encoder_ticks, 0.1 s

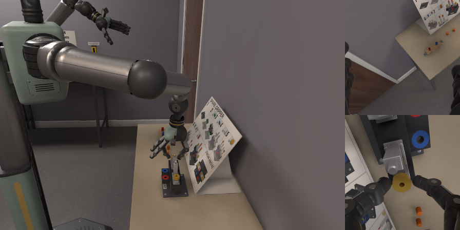R joints 89 58 -106 104 -73 -3 -12, 475 -324 107, -3 3 -100, -85 53 4, 27, tips 0 -24 145, 23 89 140, 0 21 147, -23 94 136. L joints -38 83 86 131 -70 27 165, 449 308 527, 61 -56 -57, -79 -48 -38, 126, tips 0 76 145, 23 -74 147, 0 -74 147, -23 -74 147. Torso joints 862. Camera 76 -1025 657, 44 80 -41, 88 -47 3
3055,2704,839,3234,1217,2019,1909,27,0,-24,145,23,89,140,0,21,147,-23,94,136,1611,2996,3025,3536,1252,2356,3921,126,0,76,145,23,-74,147,0,-74,147,-23,-74,147,862

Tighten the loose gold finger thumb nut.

3070,2690,815,3234,1216,2016,1617,29,0,-25,145,23,97,135,0,23,146,-23,100,131,1610,2994,3025,3538,1253,2355,3920,126,0,76,145,23,-74,147,0,-74,147,-23,-74,147,863
